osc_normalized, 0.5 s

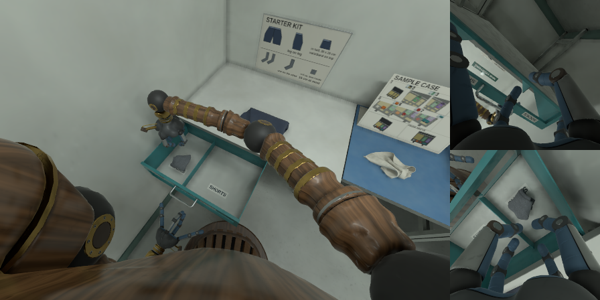R 552 366 858, 1 3 -100, 96 -27 0, 58, tips 0 -20 179, 33 0 179, 0 57 179, -33 0 179. L 234 286 585, 94 -34 -5, -5 2 -100, 30, tips 0 25 179, 146 0 157, 0 -25 179, -144 0 159. Base. Head 10 58. Camera 101 15 1584, 52 9 -85, 18 -98 0

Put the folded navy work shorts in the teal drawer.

[0.000, 0.000, 0.000, 0.000, 0.000, 0.000, 0.42, 0.000, 0.000, 0.000, 0.000, 0.000, 0.000, 0.000, 0.000, 0.000, 0.000, 0.000, 0.000, 0.000, 0.000, 0.000, 0.000, 0.000, 0.000, 0.60, 0.000, -0.016, 0.000, -0.179, 0.000, 0.136, 0.000, -0.074, -0.009, 0.154, 0.000, 0.114, 0.000, 0.000, 0.000, 0.000, 0.000]
